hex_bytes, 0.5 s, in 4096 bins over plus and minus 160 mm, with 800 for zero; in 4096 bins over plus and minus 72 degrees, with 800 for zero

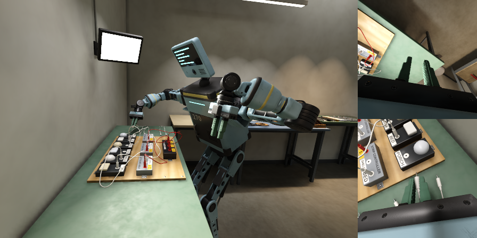R -352 369 1383, -9 71 -70, -99 -1 13, 11. L 162 199 669, -17 98 -11, 54 0 -84, 27. Base. Camera 443, 1 21 98, 100 -5 0

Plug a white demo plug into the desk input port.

D4B6A79078C550E6A6FFF800800800800800800C20800800800
